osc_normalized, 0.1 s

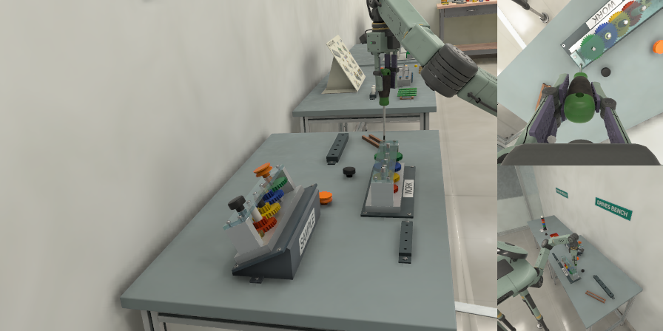R 580 -157 273, 1 0 -100, 82 57 1, 33. Base. Camera 915 1337 568, 5 -95 -32, -99 -2 -11

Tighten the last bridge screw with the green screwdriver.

[0.002, 0.008, 0.000, -0.002, -0.012, -0.351, 1.00, 0.000, 0.000, 0.000]
